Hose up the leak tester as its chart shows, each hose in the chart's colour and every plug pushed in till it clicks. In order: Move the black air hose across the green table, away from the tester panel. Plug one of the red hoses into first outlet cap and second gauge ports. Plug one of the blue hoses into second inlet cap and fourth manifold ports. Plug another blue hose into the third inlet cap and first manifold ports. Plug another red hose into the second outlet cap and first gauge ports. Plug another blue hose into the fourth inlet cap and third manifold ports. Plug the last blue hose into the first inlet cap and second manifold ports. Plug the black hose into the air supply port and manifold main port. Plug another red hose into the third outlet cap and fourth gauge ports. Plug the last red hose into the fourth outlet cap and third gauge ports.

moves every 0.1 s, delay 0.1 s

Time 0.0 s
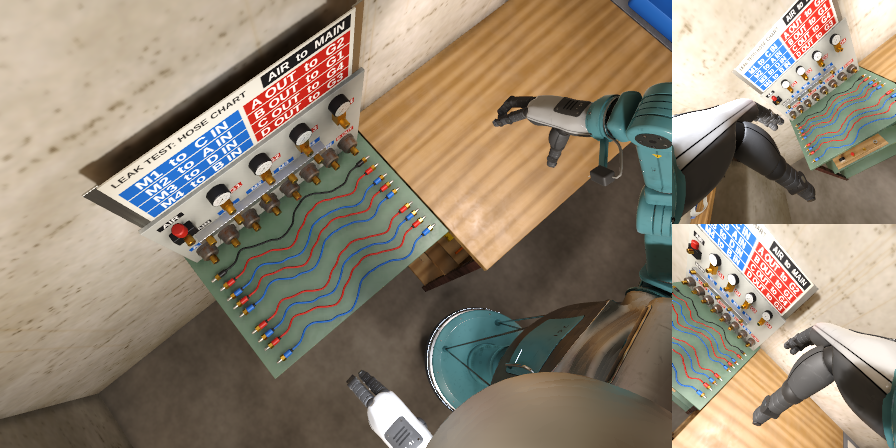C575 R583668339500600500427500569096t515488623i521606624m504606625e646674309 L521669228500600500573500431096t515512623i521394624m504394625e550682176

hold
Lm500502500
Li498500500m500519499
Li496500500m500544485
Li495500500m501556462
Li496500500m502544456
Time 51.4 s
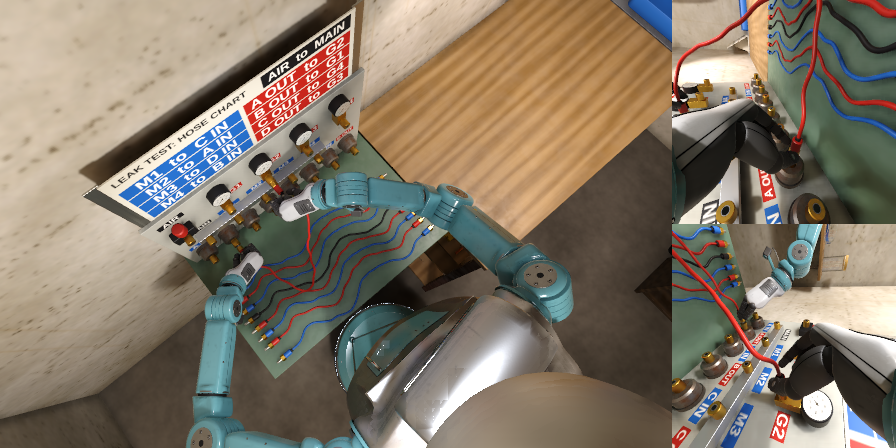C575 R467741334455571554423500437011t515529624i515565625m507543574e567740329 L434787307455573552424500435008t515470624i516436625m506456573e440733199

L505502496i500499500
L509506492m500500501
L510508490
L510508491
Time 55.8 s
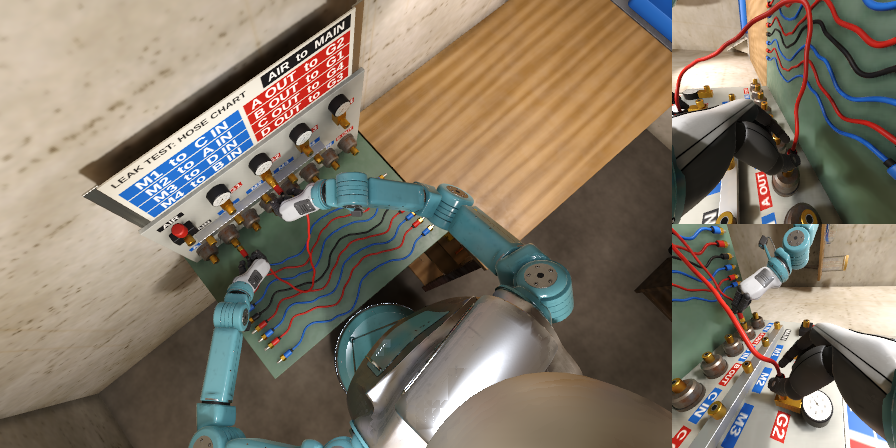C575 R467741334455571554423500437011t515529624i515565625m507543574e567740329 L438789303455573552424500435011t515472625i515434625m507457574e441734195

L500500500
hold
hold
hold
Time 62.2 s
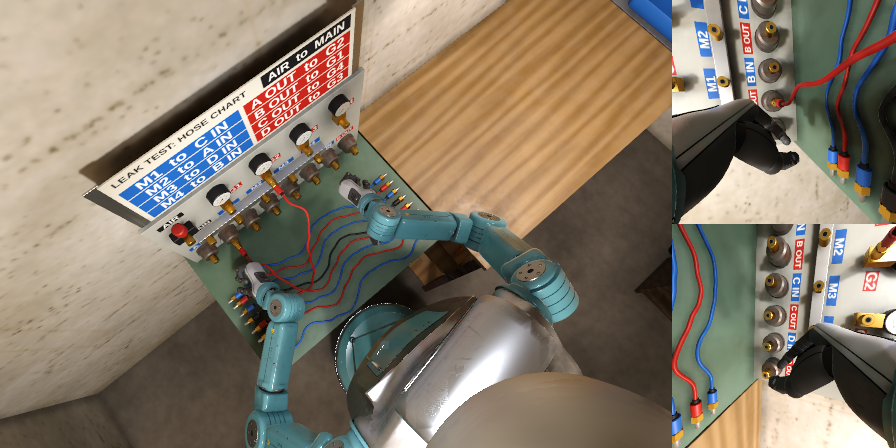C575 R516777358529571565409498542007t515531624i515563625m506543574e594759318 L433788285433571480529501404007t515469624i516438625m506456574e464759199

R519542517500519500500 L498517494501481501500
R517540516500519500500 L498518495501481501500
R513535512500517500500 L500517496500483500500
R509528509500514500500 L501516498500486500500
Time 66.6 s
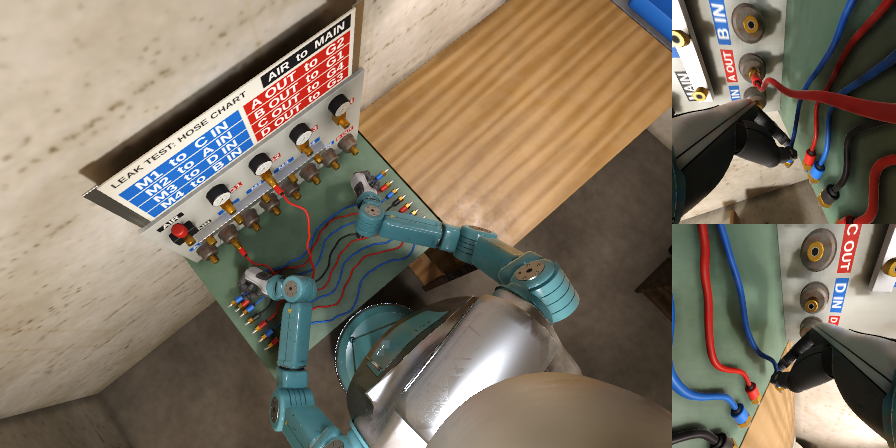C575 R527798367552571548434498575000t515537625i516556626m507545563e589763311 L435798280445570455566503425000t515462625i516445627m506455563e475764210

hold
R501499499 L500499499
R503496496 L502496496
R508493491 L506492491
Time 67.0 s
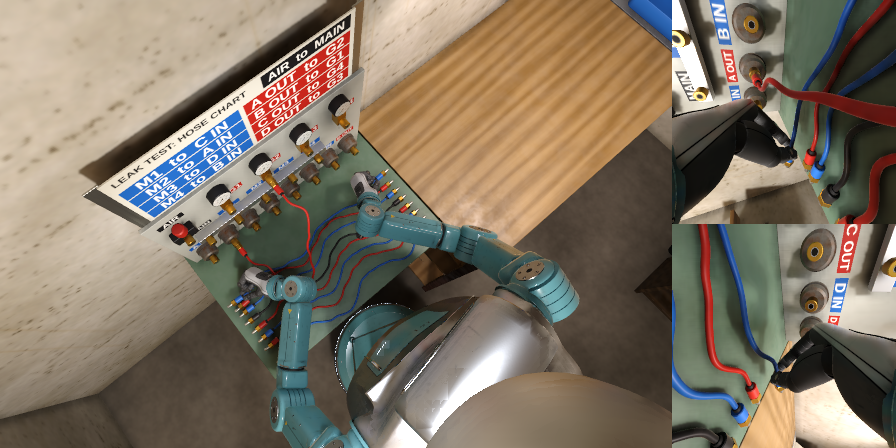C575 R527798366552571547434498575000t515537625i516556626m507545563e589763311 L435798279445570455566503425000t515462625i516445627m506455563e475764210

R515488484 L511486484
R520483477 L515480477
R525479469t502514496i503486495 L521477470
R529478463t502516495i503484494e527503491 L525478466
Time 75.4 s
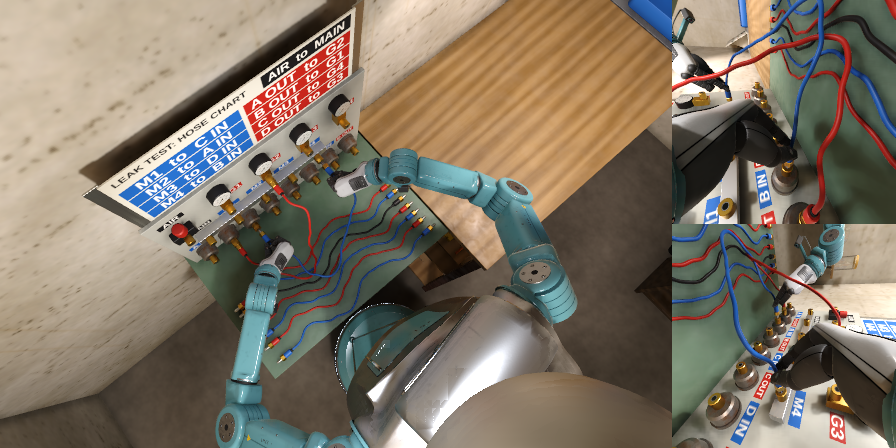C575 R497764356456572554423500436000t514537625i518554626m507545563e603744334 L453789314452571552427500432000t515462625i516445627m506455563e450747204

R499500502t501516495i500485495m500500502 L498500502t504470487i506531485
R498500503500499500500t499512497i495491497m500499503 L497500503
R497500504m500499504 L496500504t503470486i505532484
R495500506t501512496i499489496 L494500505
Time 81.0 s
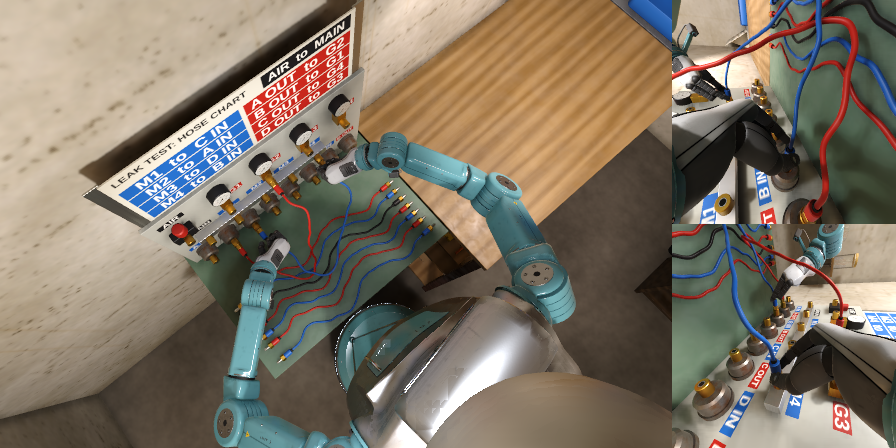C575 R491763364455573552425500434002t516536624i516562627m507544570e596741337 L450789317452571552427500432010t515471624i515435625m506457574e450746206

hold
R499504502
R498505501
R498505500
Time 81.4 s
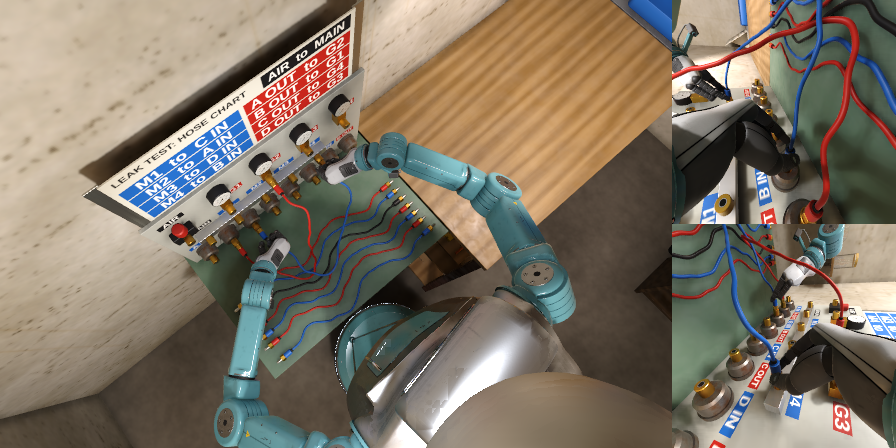C575 R491763364455572552424500435002t516535624i516561626m507544570e596741337 L450789317452571552427500432010t515471624i515435625m506457574e450746206

R499505500t501505499i501493498
R499504501t500502500i500498500
R498504502t500501500i500501500
Rt500500499i500502500
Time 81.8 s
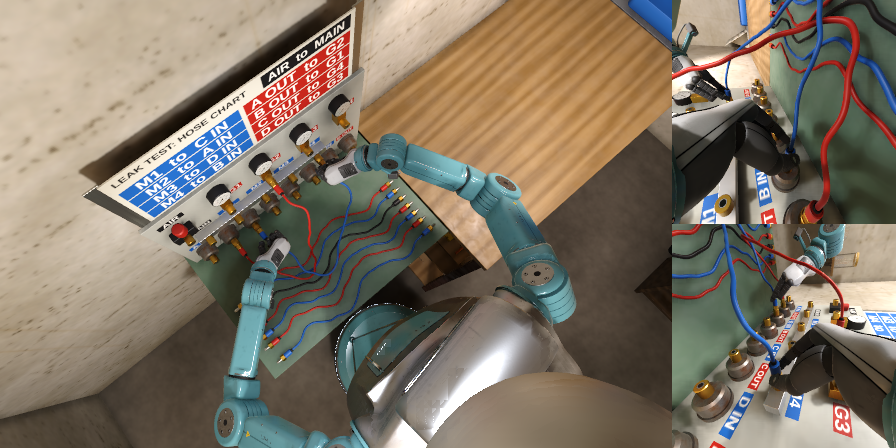C575 R491763364455572552424500435004t516533625i516561627m507544570e595741336 L450789317452571552427500432010t515471624i515435625m506457574e450746207

R499504501t500499500i500503500 L500500500
R501500498t501499500i500503500 L501497498
R503495495t501497500i500506500 L503494495
R505488493500502500500t500496499i499503499m500500502 L506489492500499500500
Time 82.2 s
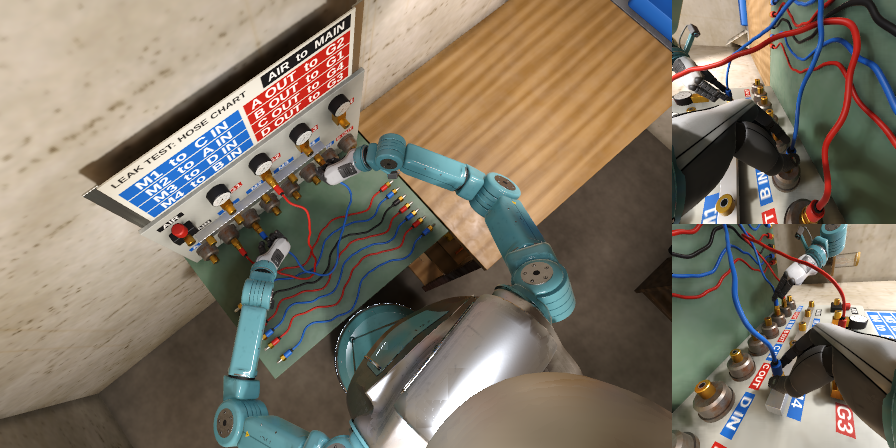C575 R491764364455573552424500435008t516531625i516564627m507544570e595741336 L451789316452571552427500432010t515471624i515435625m506457574e450746206

R506483493500504500500t499497500i499501499 L508485490500497500500
R507480495500507501500t499499500 L509482490500493500500
R509480497500511501500t499503500i500496499m499500502 L508480490500490500500
R511485497500515500500t500508498i501490497 L506480490500486500500
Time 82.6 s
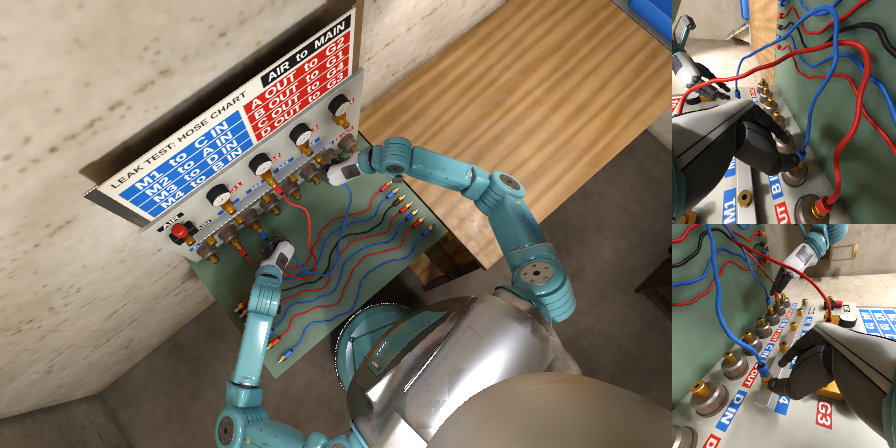C575 R494756361459572556419500441012t515528624i515566626m507544572e598740337 L454782312449571548432500427010t515471624i515435625m506457574e450747202

R514490498500517500500t500502500i500497500 L503482489500483500500t500498500i500502500
R519497496500519500500t501509498i501492498 L500486487501481500500t501493499i501508498m500500499
R524502494501520500500t502518494i503483494m500500497 L498490485501480501500t500499500i500502500m500499500
R526506493501520500500t500498501i500503501m500500501 L496495482500480501500t500492498i501509497m500500499
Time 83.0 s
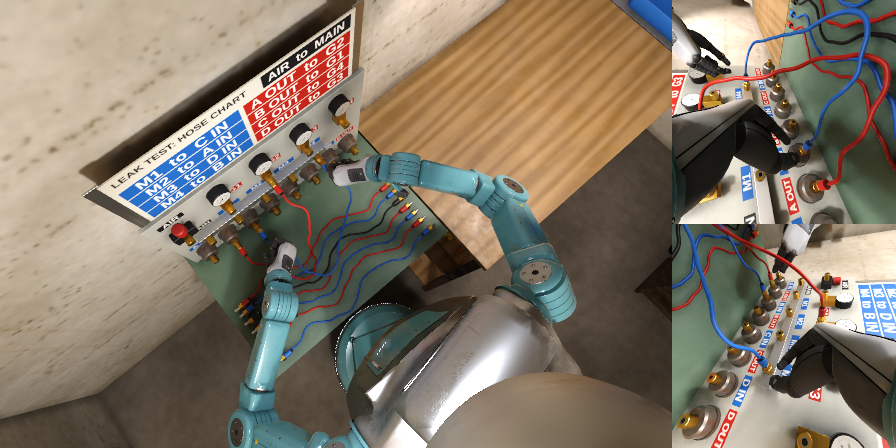C575 R501753360475572564407500464001t516535623i516558624m506544574e600742335 L454775306438571534452501412005t516468624i516440625m506457574e456752201

R527510494500520500500 L495499480500481500500t499502501i499497501m500500501
R527516494500519500500m500500502 L495502479500481500500
R526521494501519500500 L494505479500480500500
R527524495501520500500 L493508479500480501500
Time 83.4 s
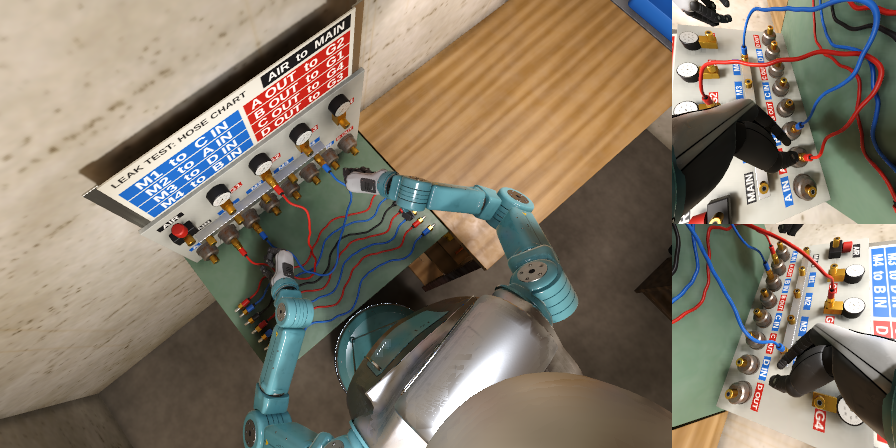C575 R514758358494572569400499492006t515532624i516562626m506544574e606748330 L452775297431571516479501402005t515468624i515439625m506457575e462758199

R527526496500520500500 L493512479500481501500
R526528497500520500500 L492515480500481500500m500500499
R523529497501519500500 L491517481500481500500
R520530498501519500500 L490519482500481501500
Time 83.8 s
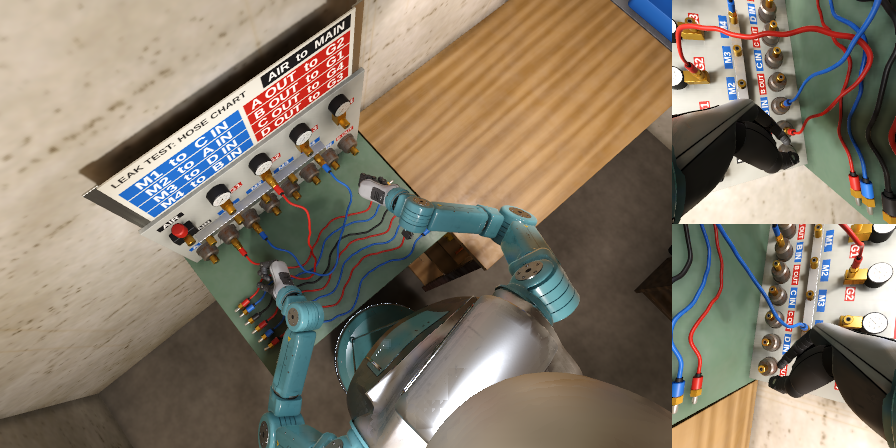C575 R527771356516571568403499524007t515531625i516563626m506544574e611757318 L448781286430571493511501401007t515469625i515438625m506456574e472764197

R517531498501520500500 L490520483500481501500
R513533499500520500500 L491520485500481500500
R510534500500519500500 L491520487501481500500
R508534500501519499500 L491520488501481500500e511504508
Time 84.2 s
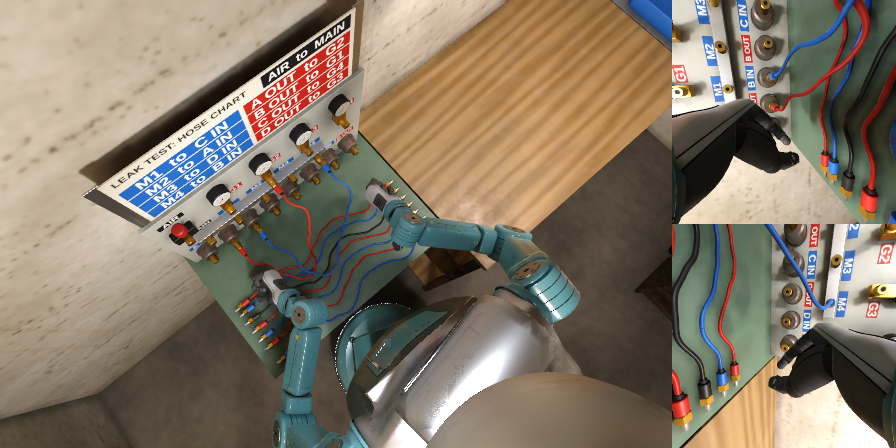C575 R533783356533571562412498548007t515531625i516563626m506544574e610762311 L445788279433571476535502406007t515469625i515438625m506456574e477766197

R505533501501519500500 L491521489500481500500
R502530501500517500500 L493520492500483500500
R500526501500515500500 L495519494500486500500
R499518501500511500500 L497515497500490500500
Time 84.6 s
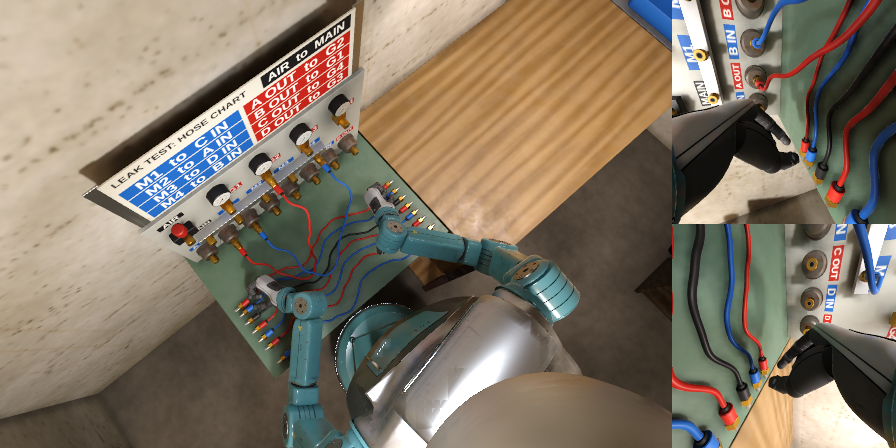C575 R536797356548571551428498570007t515531625i516563626m506544574e603767303 L442797274442571460559502419007t515469625i515438625m506456574e482768201

R499512500500506500500 L498510499500494500500
L499505499500497500500
R500501500500501500500 L500501500
hold
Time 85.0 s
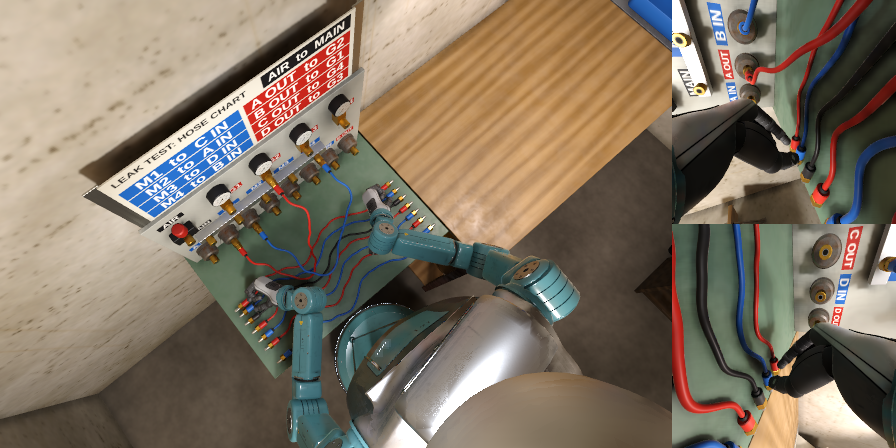C575 R536801356553571547435498576007t515531625i516563626m506544574e598768301 L441801273445571455565502424007t515469625i515438625m506456574e484768204

hold
hold
hold
R501500500
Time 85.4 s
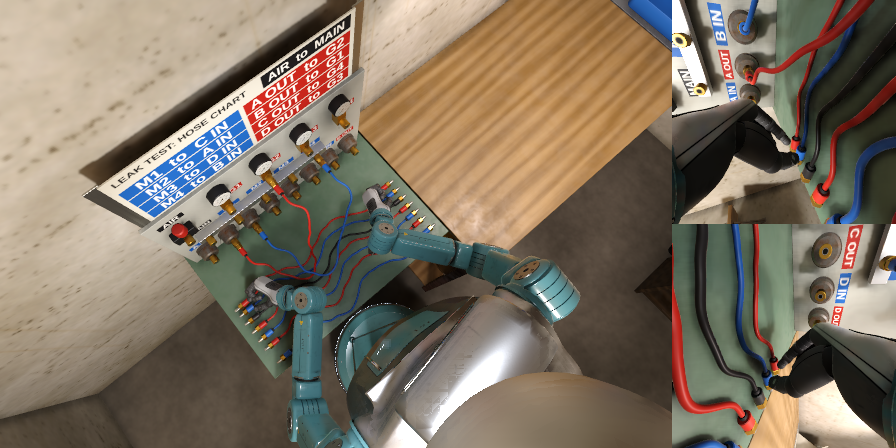C575 R536801356553571547435498576007t515531625i516563626m506544574e598768301 L441801274445571455565502424007t515469625i515438625m506456574e484768204

R502499499 L500500499
R502498498
L500499499
hold
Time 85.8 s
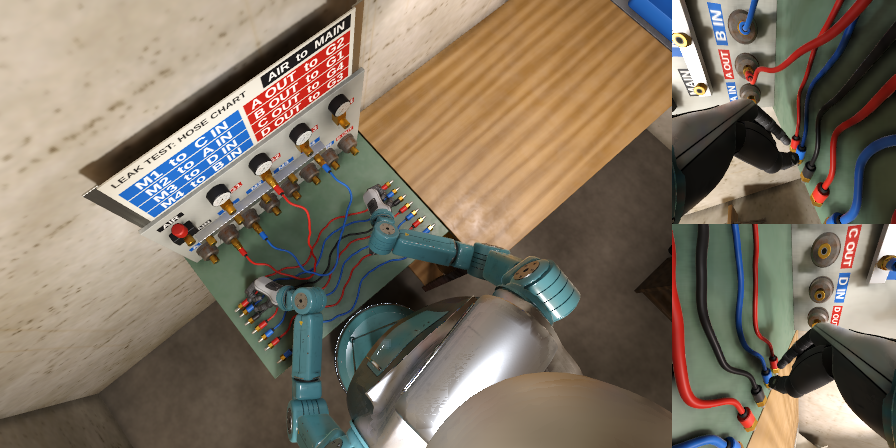C575 R537801355553571547435498576007t515531625i516563626m506544574e598768301 L442801273445571455565502424007t515469625i515438625m506456574e484768204

L500500500
hold
R500501500 L500501500
R501504500 L500504500
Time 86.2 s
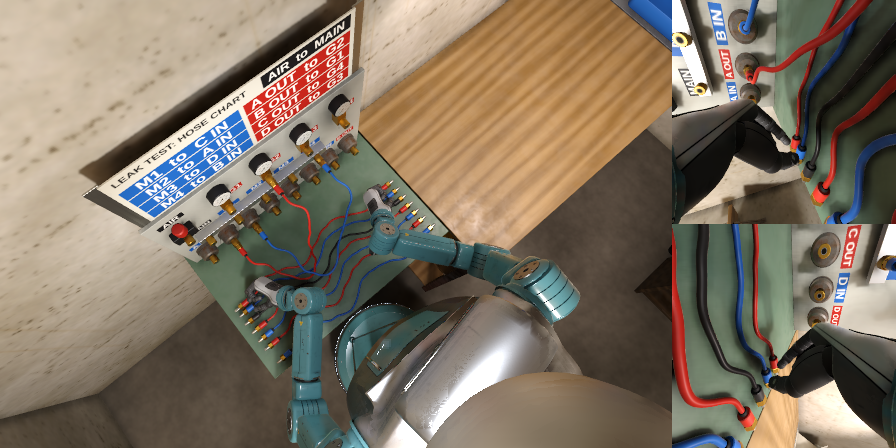C575 R537801355553571547435498576007t515531625i516563626m506544574e599768301 L441801273445571455565502424007t515469625i515438625m506456574e484768204

R501507500 L501508500
R501512500 L501512500
R500513499t500505500i500495500 L500513500t501494500i501505500
R500509499t500506500 L500510500
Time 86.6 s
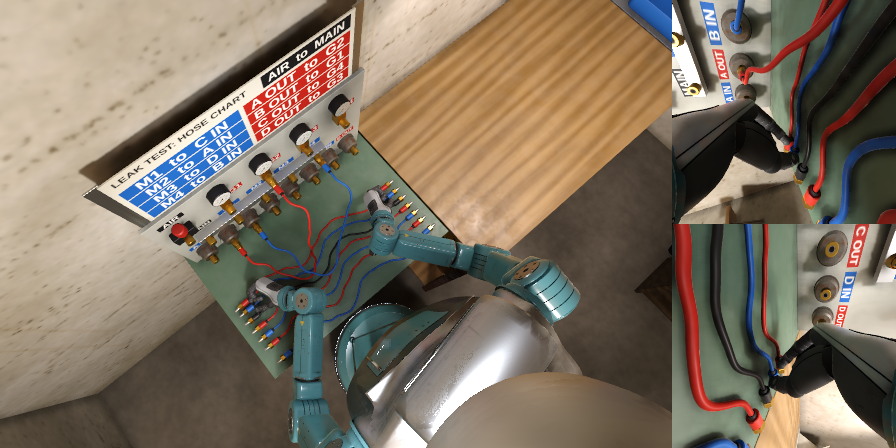C575 R537805355553571547435498576007t515531625i516562626m506544574e599768300 L442805273445571455565502424006t515468625i515438626m506456574e485769204

R500505500t500506500i500494500 L500505500t500494500i500505500
Rt500506500i500494500 Lt501494500i501506500
Rt501506500i501493500 Lt501494500i501507500
Rt501504499i501495499 Lt501497499i501505499
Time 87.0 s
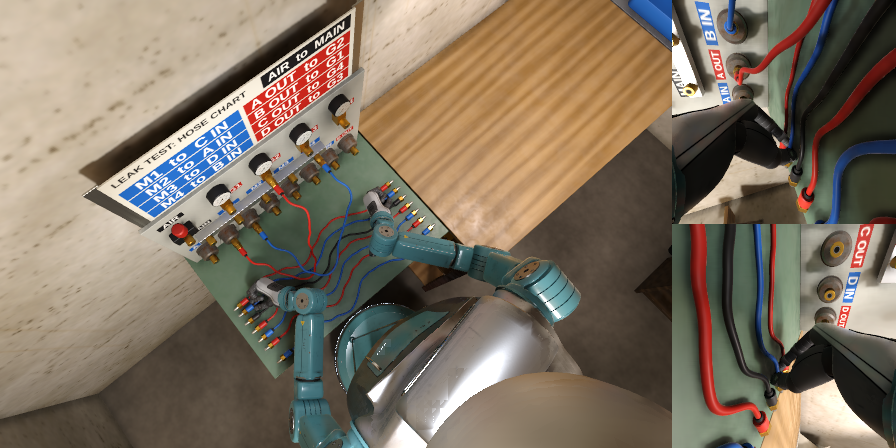C575 R537806355552571547435498576000t514536625i516558627m506544574e599768299 L442806273445571455565503424000t514463625i516442627m506457574e485769204

Rt502513496i503486495m500500498 Lt502487496i502513495m500500499
Rt503524491i504476490m500500497 Lt503476492i504524491m500500497
Rt503526489i505472488m500500497 Lt504472489i505527488
Rm500500497 Lm500500497
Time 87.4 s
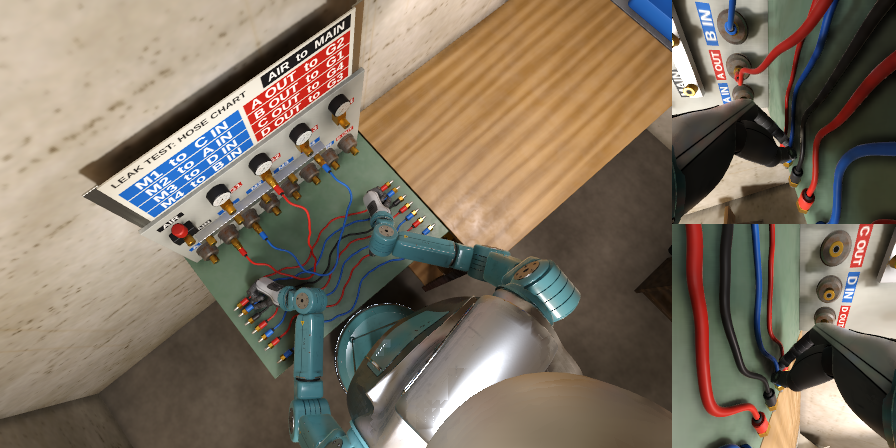C575 R537805356552571548435497576000t515539625i517557627m506544572e599768300 L442806274445571456565503424000t514461625i516443627m506457572e485769204

R500502499t503525490m500500497 L500502499m500500497
R501497499m500500497 L500497499m500500497
R501490499m500500497 L500490499m500500497
R500481500t503520492i504478491m500500497 L499481499t503476490i504526489m500500497
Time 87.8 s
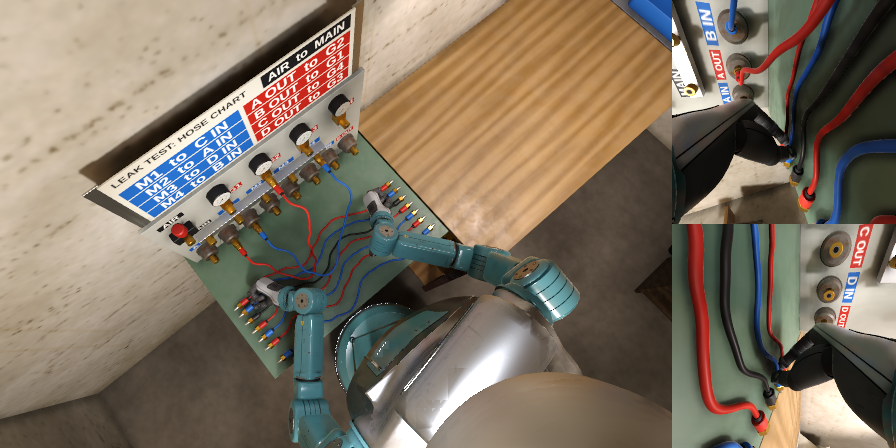C575 R537805355553571547435498576000t515539625i516556627m506544569e599768300 L442805273445571455565502424000t514461625i516443627m506456569e485769204

R500479500t501514496i502484495m500500497 L500479500t502482494i503520493m500500497
R500487500t502513496i503485495m500500497 L500487500t502486496i502516495m500500497
Rm500500497 Lm500500497
Rt502516495i502485495
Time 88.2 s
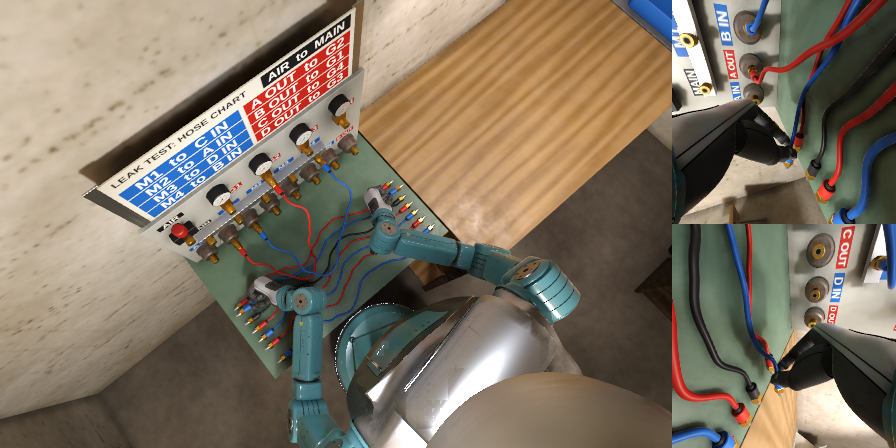C575 R537798355553571547435498576000t514537626i517554626m506544565e599768300 L442798273445571455565502424000t514462626i516444627m506456565e484769204

Rm500501498 Lm500499498
hold
hold
R503497496 L503495497
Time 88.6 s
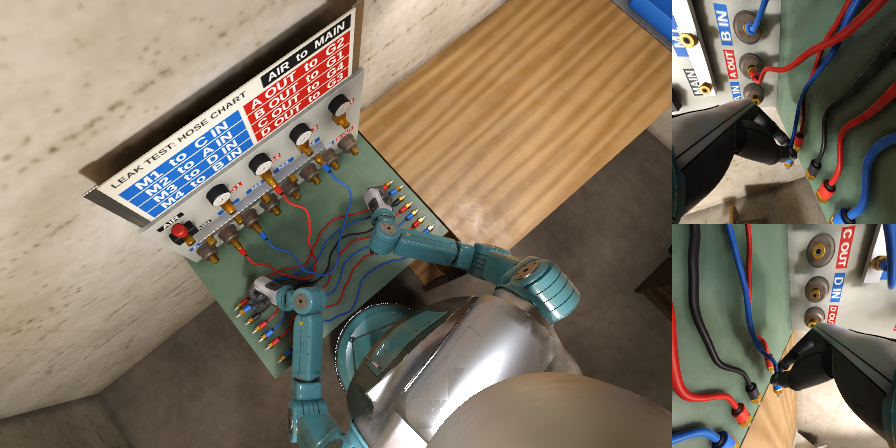C575 R537798355553571547435498576000t514536626i516554626m506545563e599768300 L442798273445571455565502424000t514462626i516444627m506456563e484769204

R507492491 L506490493
R512486483 L511482487
R517480475 L516476482e500501487
R522475468t502517495i503485495e520501491 L521473474e504502482
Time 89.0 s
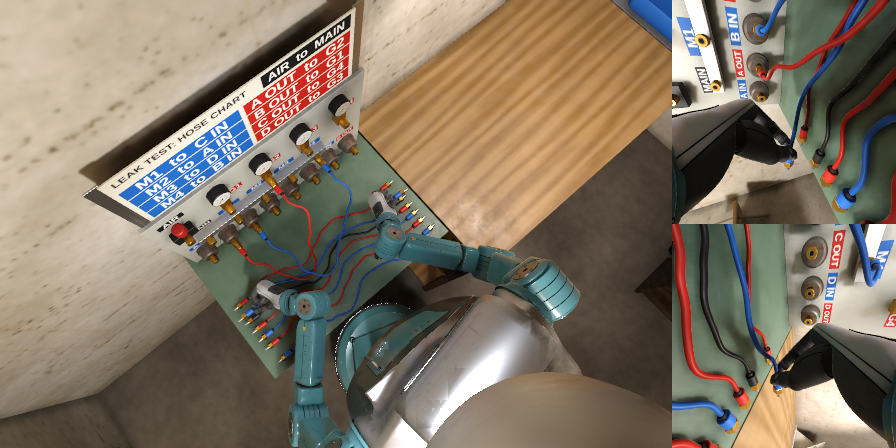C575 R541794350552571547435498576000t514536626i516554626m506545563e602768299 L445793269445571456565503424000t514462626i516444627m506455563e485769201

R523471464t502520494i503483494e519502484 L524473468t502482494i503518494e518505477
R521471465500498500500t503522492i504481492e513505472 L524478466499501500500t502480493i503520493e531506474
R515474468500496499500t502524491i503478491e508506465 L521483468499503501500t503478491i504522491e534505472
R505479476500493498500e501505470 L516487478499506501500t503476490i504524490e526502475
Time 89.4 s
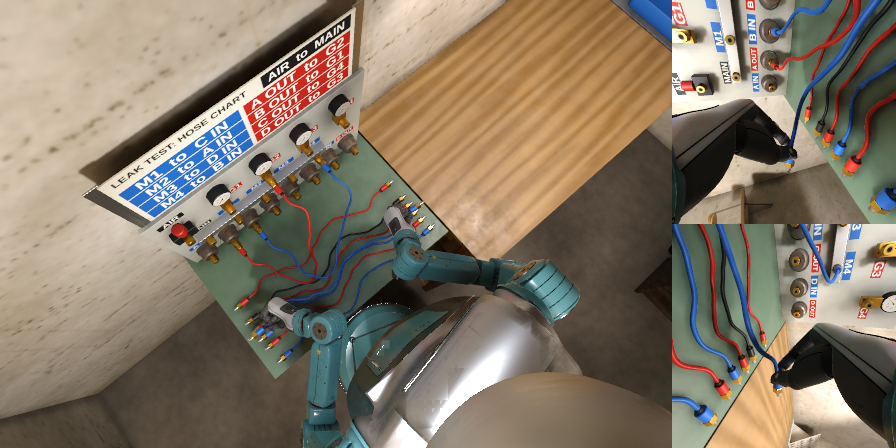C575 R550782336551571548433498574000t514538625i516555626m506545563e609769291 L455782256445571456564502423000t514462626i516445627m506455563e492771192

R493483483500490498500t503524491i504476490e497503480 L509490490500509501500t504474489i505526489e510499480
R482488490500486498500i504476490e494502494 L502494503500513500500t504476491i505525490
R474491495500483498500t502517494i502483494 L497496512499517500500t502483494i503518493
R471493498500481498500t501514495i501485495 L494496518499518500500t502485496i503516495
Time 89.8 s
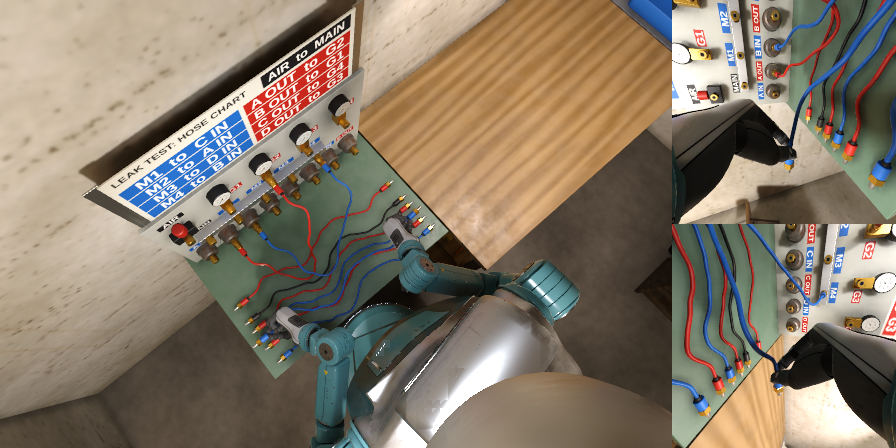C575 R546775329544570557421500561000t515538625i517555627m506545563e609771283 L458779254438571466550503414000t514461625i516444627m506455563e497770183

R470493498500480498500 L494496520500519500500
R470491497500480498500t502515495 L494496519500519500500t502485495
R470490495500481498500 L493496519500519500500
R469488493500481498500 L493496519500519500500
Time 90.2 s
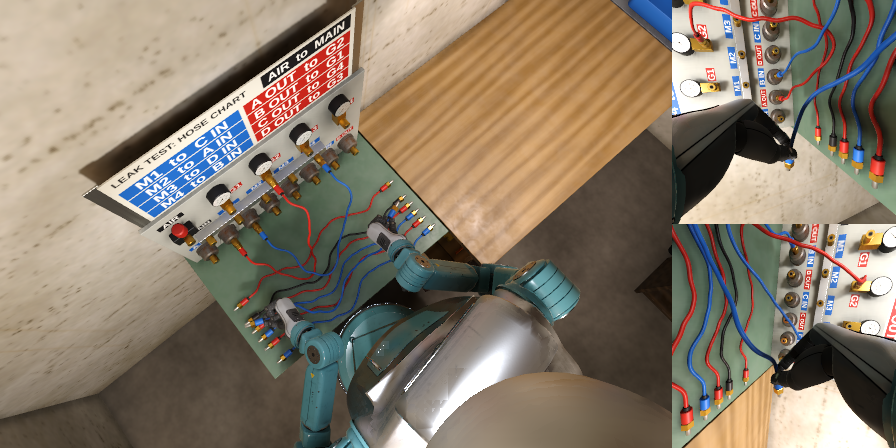C575 R532772328528569567407502536000t514537625i516554626m506545563e605771288 L455777263430570484524502403000t514461626i517444627m506455563e489768181

R468486492499481498500 L494494520500520500500
R467484491499481498500 L494492521499520500500
R467485491499480498500e478494523 L494490522499519500500t502483494i502517494
R469488493499480498500e483492525 L495487524500519499500t502484495i502516495
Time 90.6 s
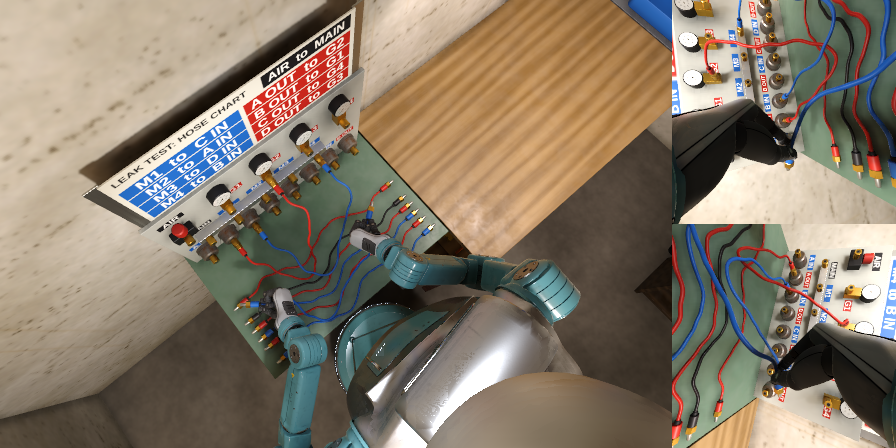C575 R518766324510568572401506509000t514537626i516554626m506545563e596770294 L452774272428570504496501400000t515462626i517444627m506455563e477764180

R473491496500481498500t502518494i503483494e488492521 L496484525500519499500t502482494i502518494
R477497500500481498500t502516495i502485495 L497483526500519500500t501483495i501517494
R480504505499481498500 L497483526500519500500t501481494i501519493
R484510510499481499500t502512497i502489497m500500501 L496483526500520500500t502478492i502521492
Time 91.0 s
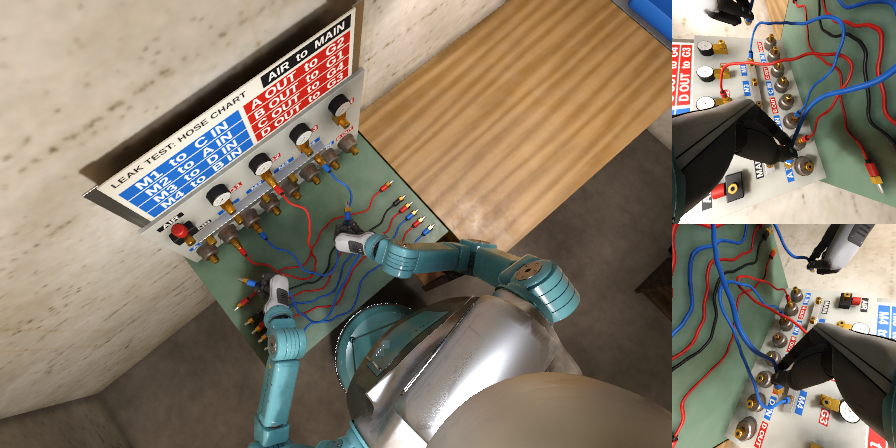C575 R506763323492568573403510480000t514537626i516554626m506545563e590766303 L451767284432570523468500405000t514462626i517445627m506455563e465758184

R487514512499480499500m500499503 L496484526500520499500t503476491i504523491
R488515513499480498500t502513496m500499504 L497486526500519499500t504474490i505525490
R487516513500480498500t502514496i502487496 L497489526500518500500t503477491i504522491
R486516513500481498500t502515495i502486495m500500502 L498496525500516500500t503480493i504519493m500500501
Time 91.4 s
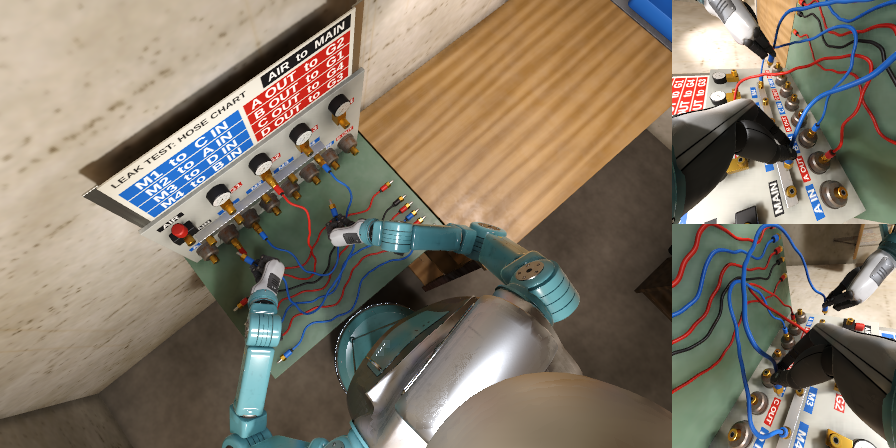C575 R499769328473569567413512453000t514537626i517555626m506544566e594762312 L449761296441570541443500418000t514461626i516445626m506455563e454750191

R487517512499483498500t502516495i502485495 L500502523500514499500t502485495i502515495m500500502
R487519511499486499500 L502508520500512499500t501485495i500517494m500500503
R486521509499490499500t502517494i503483494 L502511517500509500500t499488496i494512496
R485524506500494499500t502518494i503482494m500500499 L502510512500506500500t503487496i500515495m500500501
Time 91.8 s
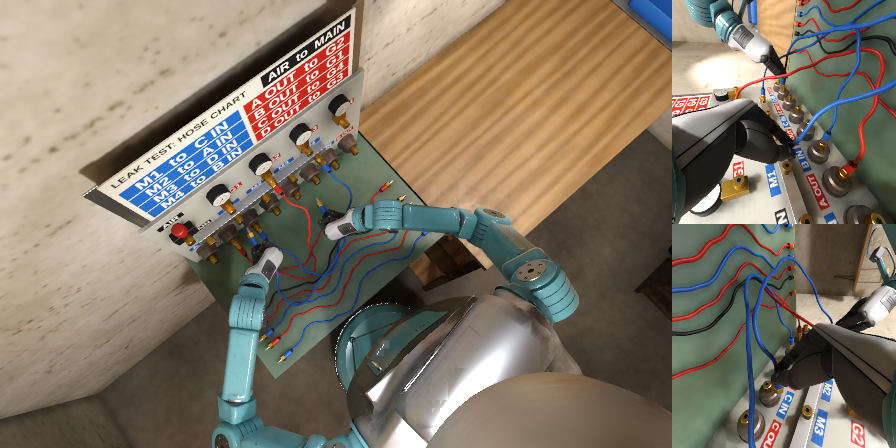C575 R492777333461571559426514434000t514538626i516555626m506544567e596757320 L449762306451570551428500431000t512460625i517445627m506455565e449746197

R485525503500497500500t502515495i502485495m500500498 L501507507500504500500m500500499
R486523501t502516494i502484494m500500497 L501503503m500500498
R489520501t502513496i502488496 L501501501500501500500i502515495
R492515501t502512497i502489497m501500500
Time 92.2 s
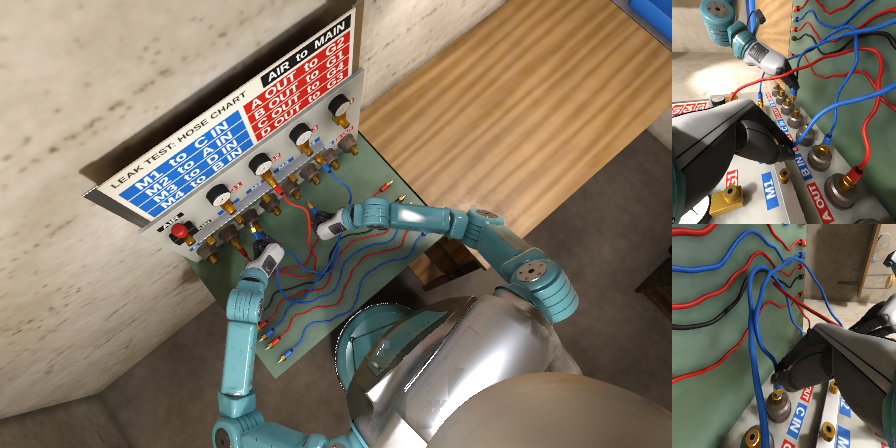C575 R485788334459571557429514431000t514538625i516555627m506544564e591758319 L450765309453570554424500435000t512460625i516445627m506455564e449746200

R495510501t502513496i502487496m500500501
Rt502514496
R499501499t502515495i502486495m500500499
hold
